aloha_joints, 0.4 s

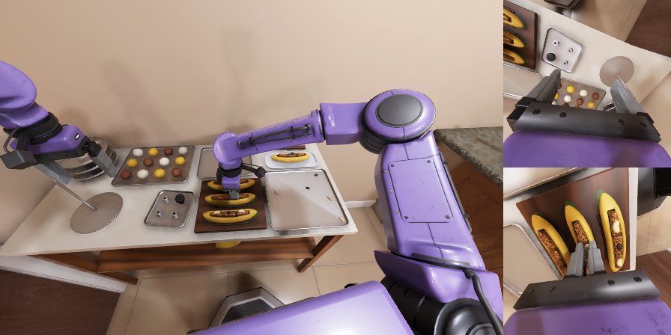R joints 120 18 59 100 -41 -79 15, 461 -32 89, -1 0 -100, -97 25 1, 11. L joints 168 16 0 98 7 -84 27, 480 320 265, 0 0 -100, 0 100 0, 94. Torso joints 677. Base. Camera 127 -17 591, 65 -15 -74, -22 -98 0
[2.940, 0.287, 0.008, 1.717, 0.120, -1.460, 0.473, 1.00, 2.090, 0.316, 1.021, 1.746, -0.708, -1.378, 0.259, 0.12, 0.677, 0.000, 0.000, 0.000]

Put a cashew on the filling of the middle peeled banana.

[2.940, 0.286, 0.009, 1.717, 0.121, -1.461, 0.474, 1.00, 2.013, 0.139, 1.078, 1.529, -0.672, -1.422, 0.195, 0.11, 0.677, 0.000, 0.000, 0.000]
